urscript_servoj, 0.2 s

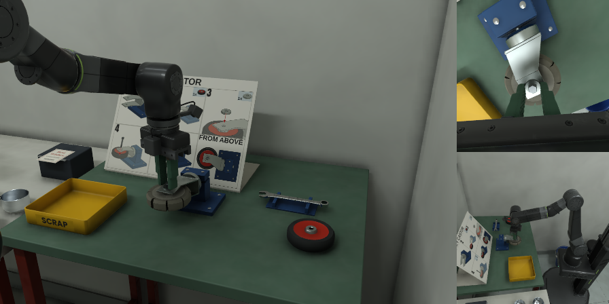R joints -9 29 76 0 75 -162, 564 13 105, 0 0 -100, -16 -99 0, 23. Torso joints 341. Base. Camera -78 -539 518, 79 48 -38, 52 -85 0
servoj([-0.1548, 0.5056, 1.3316, 0.0007, 1.3020, -2.8279])
rq_move(202)
set_torso([0.341])
set_base([0.000, 0.000, 0.0000])

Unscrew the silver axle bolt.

servoj([-0.1542, 0.5060, 1.3301, 0.0005, 1.3040, -2.6366])
